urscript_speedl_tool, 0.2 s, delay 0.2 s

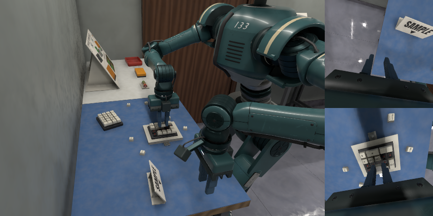R 14 481 714, 1 100 -1, 97 0 26, 17. L 122 433 377, 0 100 0, -26 0 97, 30. Base. Camera 540, 1 50 87, 100 -3 0

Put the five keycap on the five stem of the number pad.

speedl(in_tool([-0.001, 0.000, 0.032, 0.00, 0.00, 0.00]), a=5) # right
rq_move(229) # right
speedl(in_tool([0.000, 0.000, 0.000, 0.00, 0.00, 0.00]), a=5) # left
rq_move(185) # left
set_base([0.000, 0.000, 0.00])
